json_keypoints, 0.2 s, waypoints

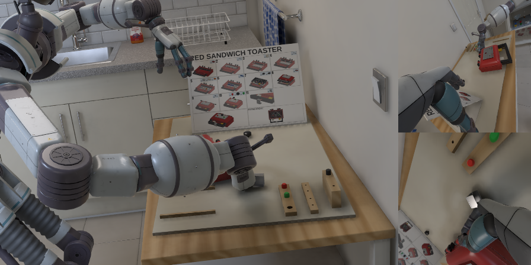R 703 -153 62, -22 98 -2, 17 2 -99, 0, tips 22 43 153, 24 70 155, 9 56 78. L 511 316 239, 0 0 -100, -74 67 0, 115, tips 22 10 153, 30 -125 155, 6 -126 155. Base. Camera 703 -1709 754, -6 93 -35, 99 2 -11
{"right": {"points": [729.4, -269.7, 64.3, 701.4, -152.8, 72.0, 704.8, -152.4, 52.3], "thumb": [22.0, 43.2, 152.9], "index": [24.3, 70.2, 155.0], "middle": [8.8, 55.9, 78.1]}, "left": {"points": [510.4, 315.8, 359.1, 460.7, 361.4, 239.1, 560.9, 270.9, 239.2], "thumb": [21.6, 10.1, 153.0], "index": [29.9, -125.1, 155.1], "middle": [5.6, -125.5, 154.9]}, "base": [0.0, 0.0, 0.000]}

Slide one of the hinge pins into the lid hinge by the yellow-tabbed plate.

{"right": {"points": [728.0, -263.3, 63.9, 700.0, -146.4, 72.4, 703.4, -146.0, 52.1], "thumb": [24.0, 58.9, 148.0], "index": [27.3, 54.0, 149.0], "middle": [8.8, 54.9, 78.9]}, "left": {"thumb": [21.6, 10.2, 153.3], "index": [29.9, -125.1, 155.3], "middle": [5.7, -124.7, 154.8]}, "base": [0.2, 0.3, 0.000]}
